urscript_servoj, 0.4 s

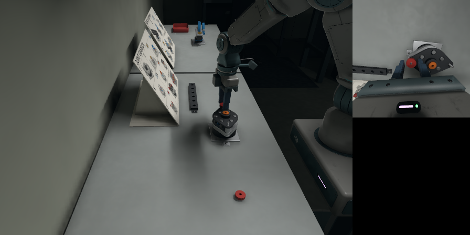R joints -30 35 -69 124 43 51 104, 421 -165 94, 0 0 -100, -20 98 0, 36. Torso joints 483. Camera 572 650 563, 2 -84 -55, -100 -2 -1
servoj([-0.5313, 0.6039, -1.1977, 2.1660, 0.7546, 0.8858, 1.8073])
rq_move(171)
set_torso([0.483])

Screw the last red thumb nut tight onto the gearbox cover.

servoj([-0.7498, 0.4411, -1.2210, 2.2109, 0.5668, 0.8531, 1.6274])
rq_move(155)
